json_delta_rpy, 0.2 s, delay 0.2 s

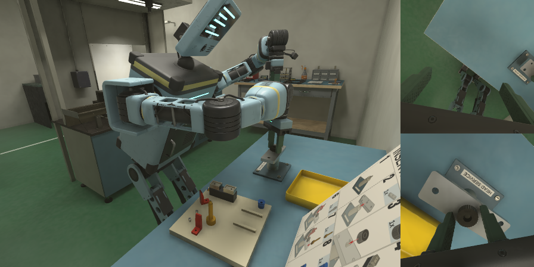R 473 45 101, -1 0 -100, -71 70 1, 41. L 389 320 295, 0 1 -100, 38 -93 -1, 110. Base. Camera 625 -714 434, -51 79 -34, 85 53 -4

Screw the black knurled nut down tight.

{"right": {"rotation": {"roll": 0.0, "pitch": 0.0, "yaw": 0.5}, "grip": 0.28}}
